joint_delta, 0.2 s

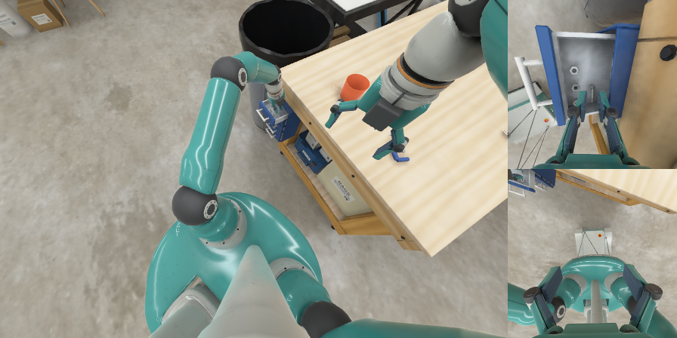R joints -46 22 80 -14 93 47, 372 7 1180, 0 0 -100, 0 -100 0, 96. L joints 19 58 68 -14 36 57, 645 346 772, 26 -10 -96, 90 -35 28, 19. Torso joints 528. Camera 103 37 1479, 27 24 -93, 66 -75 0

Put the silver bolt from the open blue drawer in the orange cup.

R500500501500500500500 L501533466491507515500
